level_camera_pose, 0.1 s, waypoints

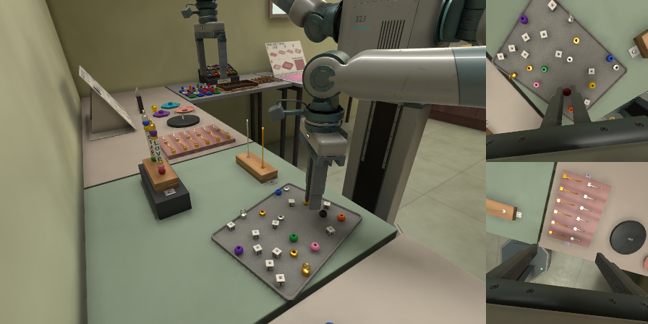R -117 145 967, 0 100 0, -62 0 78, 128. L 137 333 432, -1 100 0, -5 0 100, 17. Base. Camera 400, -2 47 88, 100 4 0
R471536492500600500438500578128 L534583358499600500495500600017 B500500500

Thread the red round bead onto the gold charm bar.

R471537492500600500438500578128 L526568378500600500475500597013
